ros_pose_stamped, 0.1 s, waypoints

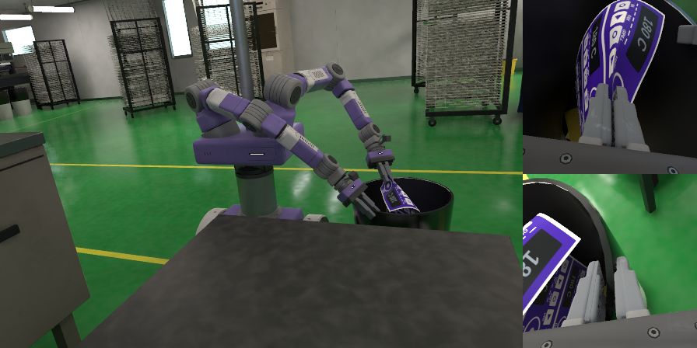R 176 505 489, 17 72 -67, 88 -42 -24, 16. L -28 537 530, 67 38 -64, 50 -87 0, 7. Camera 1396 664 1080, -86 -39 -33, -37 92 -11
right_pose: {position: {x: 0.1761, y: 0.5049, z: 0.4887}, orientation: {x: -0.798, y: -0.446, z: -0.273, w: 0.301}}
right_gripper: {position: 0.0160}
left_pose: {position: {x: -0.0276, y: 0.5368, z: 0.5302}, orientation: {x: -0.875, y: -0.233, z: -0.411, w: 0.108}}
left_gripper: {position: 0.0065}

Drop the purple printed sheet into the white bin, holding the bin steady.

right_pose: {position: {x: 0.1773, y: 0.5042, z: 0.4880}, orientation: {x: -0.794, y: -0.447, z: -0.280, w: 0.303}}
right_gripper: {position: 0.0146}
left_pose: {position: {x: -0.0280, y: 0.5362, z: 0.5316}, orientation: {x: -0.875, y: -0.231, z: -0.412, w: 0.109}}
left_gripper: {position: 0.0465}
